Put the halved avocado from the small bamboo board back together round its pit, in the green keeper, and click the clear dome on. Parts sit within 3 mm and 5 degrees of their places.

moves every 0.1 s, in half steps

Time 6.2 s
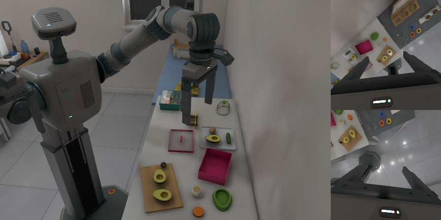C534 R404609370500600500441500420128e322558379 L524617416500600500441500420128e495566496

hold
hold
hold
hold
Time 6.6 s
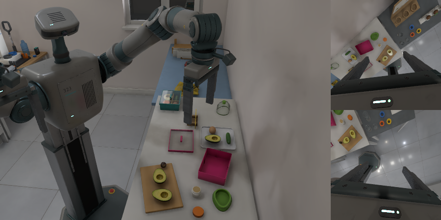C534 R404608370500600500441500420128e321559379 L525617417500600500441500420128e495566495

hold
hold
L502500508
hold
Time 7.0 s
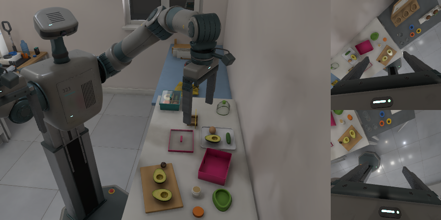C534 R404608370500600500441500420128e321559379 L525617417500600500441500420128e495566495

R497502505503504497500
R498504507507508494500
R501508510511514488500e488512493
R506512513514518485500e482516495
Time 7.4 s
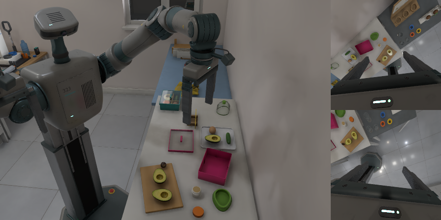C534 R404609370503600503438505422128e320560378 L524617417500600500441500420128e495566495

R511514517520524482500e475522493
R515516523525530480500e468530491
R518516526532536476500e462538486 L499498504
R523514527540542474500e456546486
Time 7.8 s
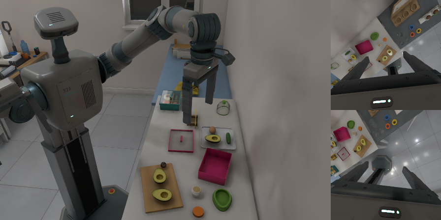C534 R407612373516597516427522435128e314565377 L524617417500600500441500420128e495566496

R529510529546548472500e453554483
R536504529554552470500e451560483
R542498529562556469500e451568481
R547490526571560471500e450578479
